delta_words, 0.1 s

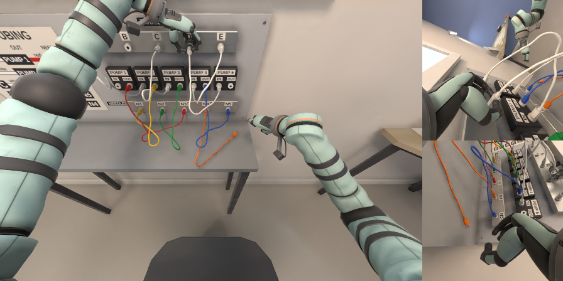R 183 385 387, 21 83 52, -77 -19 61, 11, tips 15 23 90, 14 56 92, 5 37 62. L -65 160 497, 17 94 31, -98 18 0, 4, tips 16 -27 90, 15 -49 92, 6 -38 53. Base. Head 0 43. Camera 1368, 0 77 64, 100 0 0

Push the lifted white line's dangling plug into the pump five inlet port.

R down 1 away 1 tipaway 0 open 1t500500500i500500500m500500500 L left 1 away 1 tipaway 0 close 4t499487493i503513492m500500499 B500500500
